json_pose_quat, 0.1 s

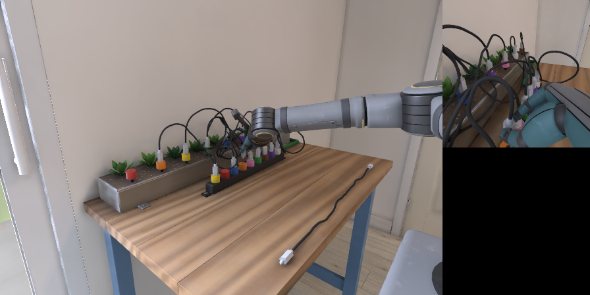R 631 -265 97, 71 0 -71, 0 -100 0, 3, tips 14 29 104, 13 51 105, 5 38 52. Base. Camera 144 366 354, 65 -70 -30, -73 -68 -1
{"arm": {"position": [0.631, -0.265, 0.097], "rotation": [0.001, 0.924, -0.001, 0.382], "gripper": 0.003, "thumb": [0.014, 0.029, 0.104], "index": [0.013, 0.051, 0.105], "middle": [0.005, 0.038, 0.052]}, "base": [0.000, 0.000, 0.000]}

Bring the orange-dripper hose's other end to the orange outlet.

{"arm": {"position": [0.632, -0.265, 0.091], "rotation": [0.002, 0.924, -0.001, 0.383], "gripper": 0.000, "thumb": [0.015, 0.040, 0.100], "index": [0.015, 0.041, 0.102]}}
